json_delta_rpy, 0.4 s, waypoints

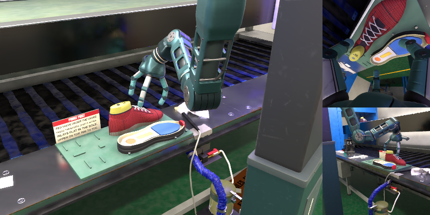R 448 -137 930, 10 31 -95, -99 0 -11, 118, tips 0 -67 152, 58 34 152, -58 34 153. Base. Camera -250 583 1400, 58 -68 -45, -76 -65 0

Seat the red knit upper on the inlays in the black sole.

{"arm": {"position": {"x": 5.9, "y": 18.0, "z": -1.3}, "rotation": {"roll": 3.4, "pitch": 0.8, "yaw": -7.3}, "index": {"index_x": -0.1, "index_y": -0.3, "index_z": 0.0}, "middle": {"middle_x": 0.4, "middle_y": 0.4, "middle_z": 0.1}}, "base": {"forward": 0.1, "left": 0.0, "turn_left": 0.0}}
